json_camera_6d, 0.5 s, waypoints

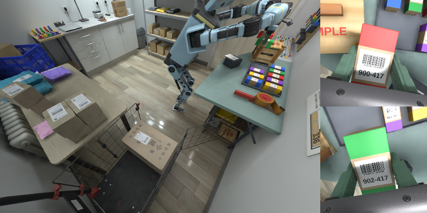R 880 -543 940, 9 68 72, -66 59 -47, 51. L 968 -653 1014, 31 79 53, -67 58 -46, 51. Base. Camera 1490, -2 -64 -77
{"right": {"position": [0.880, -0.543, 0.940], "rotation": [0.745, 0.435, -0.506, -0.661, 0.586, -0.469], "gripper": 0.051}, "left": {"position": [0.968, -0.653, 1.014], "rotation": [0.672, 0.219, -0.708, -0.675, 0.576, -0.462], "gripper": 0.051}, "base": [0.000, 0.000, 0.000]}

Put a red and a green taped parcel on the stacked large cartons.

{"right": {"position": [0.860, -0.559, 0.943], "rotation": [0.732, 0.452, -0.509, -0.676, 0.574, -0.462], "gripper": 0.048}, "left": {"position": [0.965, -0.645, 1.008], "rotation": [0.660, 0.228, -0.716, -0.688, 0.566, -0.454], "gripper": 0.047}, "base": [0.000, 0.000, 0.000]}
